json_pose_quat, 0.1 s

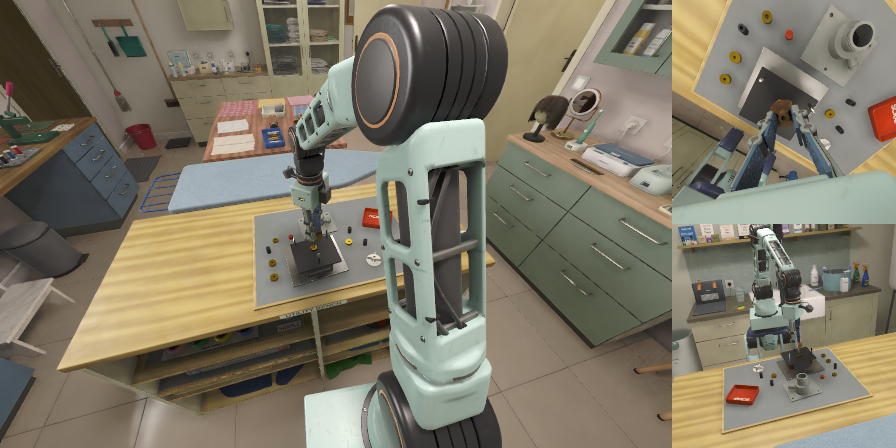R 500 110 146, 0 1 -100, 84 -55 0, 26. Base. Camera 1 123 649, 71 -11 -69, -16 -99 0
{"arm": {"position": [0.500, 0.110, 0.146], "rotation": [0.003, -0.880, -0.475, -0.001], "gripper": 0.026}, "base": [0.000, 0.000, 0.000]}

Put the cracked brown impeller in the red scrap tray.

{"arm": {"position": [0.519, 0.078, 0.152], "rotation": [0.002, -0.890, -0.457, -0.001], "gripper": 0.017}}
